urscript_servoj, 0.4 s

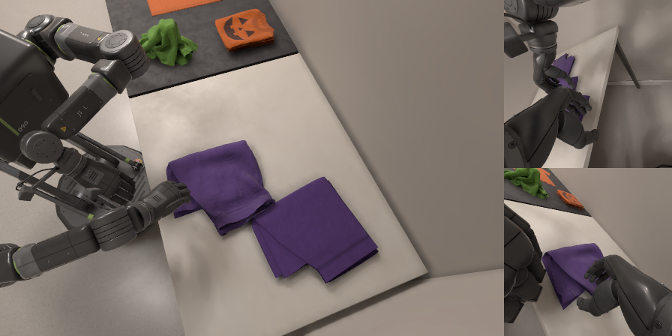R joints 95 30 -68 72 107 -72 -34, 603 -77 919, -4 14 -99, 28 95 12, 40, tips 15 19 125, 21 74 125, 4 74 126, -13 75 122, -27 77 110. L joints 114 -2 -89 96 68 -96 91, 458 -118 919, -2 9 -100, -100 7 3, 40, tips 15 -20 124, 21 -74 125, 4 -74 126, -13 -75 122, -28 -77 109. Torso joints 172. Base. Camera 894 -234 1682, -14 40 -91, 93 37 2
servoj([1.6525, 0.5304, -1.1919, 1.2512, 1.8641, -1.2499, -0.5958]) # right
rq_move(150) # right
set_thumb([0.015, 0.019, 0.125]) # right
set_index([0.021, 0.074, 0.125]) # right
set_middle([0.004, 0.074, 0.126]) # right
set_ring([-0.013, 0.075, 0.122]) # right
set_little([-0.027, 0.077, 0.110]) # right
servoj([1.9822, -0.0385, -1.5470, 1.6681, 1.1882, -1.6723, 1.5823]) # left
rq_move(150) # left
set_thumb([0.015, -0.020, 0.124]) # left
set_index([0.021, -0.074, 0.125]) # left
set_middle([0.004, -0.074, 0.126]) # left
set_ring([-0.013, -0.075, 0.122]) # left
set_little([-0.028, -0.077, 0.109]) # left
set_torso([0.172])
set_base([0.000, 0.000, 0.0000])

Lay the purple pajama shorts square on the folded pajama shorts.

servoj([1.6529, 0.5294, -1.1923, 1.2519, 1.8634, -1.2496, -0.5944]) # right
rq_move(113) # right
set_thumb([0.015, 0.011, 0.125]) # right
set_index([0.021, 0.082, 0.125]) # right
set_middle([0.004, 0.083, 0.126]) # right
set_ring([-0.013, 0.083, 0.122]) # right
set_little([-0.027, 0.083, 0.110]) # right
servoj([1.9793, 0.0617, -1.5327, 1.8066, 1.1802, -1.6713, 1.5924]) # left
rq_move(115) # left
set_thumb([0.015, -0.013, 0.124]) # left
set_index([0.021, -0.081, 0.125]) # left
set_middle([0.004, -0.081, 0.126]) # left
set_ring([-0.013, -0.081, 0.122]) # left
set_little([-0.027, -0.083, 0.109]) # left
